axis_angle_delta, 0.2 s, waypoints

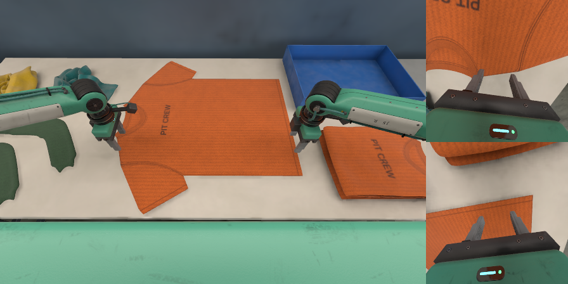R 512 -290 65, 0 0 -100, -100 0 0, 60. L 520 327 68, 0 0 -100, -100 -1 0, 60. Base. Head 0 57. Camera 125 0 668, 54 0 -84, 0 -100 0

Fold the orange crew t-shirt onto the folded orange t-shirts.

right position: 0.0 0.0 -2.9; rotation: -0.17 -0.15 0.97 0.8
left position: -0.1 0.0 -2.9; rotation: -0.13 -0.21 0.97 0.8
base: 0.0 0.0 0.0
